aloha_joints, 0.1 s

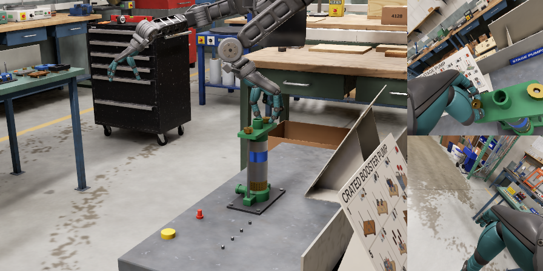R joints 68 44 -80 99 -138 66 -119, 612 -174 207, 0 0 -100, 100 0 0, 96, tips 15 -12 123, 21 106 124, 4 106 125, -13 107 122. L joints 45 124 -80 121 -92 90 -12, 119 617 234, 0 0 -100, 97 -23 -1, 16, tips 19 -30 124, 25 -62 125, 5 -61 125, -10 -43 56. Torso joints 388. Base. Camera 336 2137 663, -2 -95 -30, -100 3 -2
[0.788, 2.157, -1.397, 2.114, -1.614, 1.570, -0.217, 0.16, 0.019, -0.030, 0.124, 0.025, -0.062, 0.125, 0.005, -0.061, 0.125, -0.010, -0.043, 0.056, 1.184, 0.775, -1.397, 1.727, -2.414, 1.158, -2.071, 1.00, 0.015, -0.012, 0.123, 0.021, 0.106, 0.124, 0.004, 0.106, 0.125, -0.013, 0.107, 0.122, 0.388, 0.000, 0.000, 0.000]

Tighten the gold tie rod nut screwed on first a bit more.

[0.791, 2.161, -1.399, 2.114, -1.610, 1.564, -0.212, 0.03, 0.019, -0.029, 0.124, 0.025, -0.063, 0.125, 0.005, -0.062, 0.125, -0.010, -0.044, 0.056, 1.184, 0.775, -1.396, 1.727, -2.413, 1.158, -2.071, 1.00, 0.015, -0.012, 0.123, 0.021, 0.106, 0.124, 0.004, 0.106, 0.125, -0.013, 0.107, 0.122, 0.388, 0.000, 0.000, 0.000]
